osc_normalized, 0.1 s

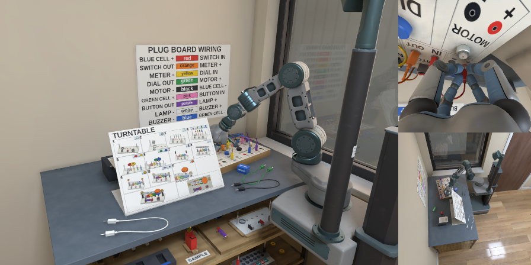R 614 179 71, 45 34 -83, 3 92 39, 17, tips 0 -18 158, 18 0 157, 0 18 157, -17 0 157. Base. Camera -468 866 610, 81 -49 -33, -51 -86 2

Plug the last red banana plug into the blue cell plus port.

[0.000, 0.000, 0.000, 0.000, 0.000, 0.000, 0.97, 0.000, 0.000, 0.000, 0.000, 0.000, 0.000, 0.000, 0.000, 0.000, 0.000, 0.000, 0.000, 0.000, 0.000, 0.000]
